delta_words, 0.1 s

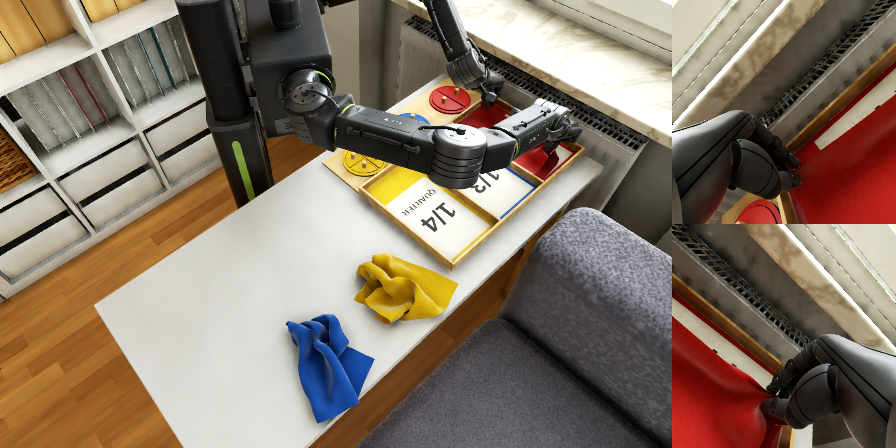R 493 868 846, 11 99 9, 78 -14 62, 0, tips 13 24 104, 20 36 103, 5 36 104, -8 36 47, -18 35 42. L 368 867 1004, 11 99 9, -78 14 -61, 0, tips 12 -28 105, 20 -38 104, 4 -39 105, -8 -36 47, -18 -35 43. Base. Camera 926, -4 81 58, 100 5 0

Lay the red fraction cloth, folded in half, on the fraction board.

R right 1 down 1 tipaway 0t501519493i496493497m498494496r500499501l500500500 L right 1 down 1 away 1t503477491i497509496m500509494r500500500l500500500 B500500500
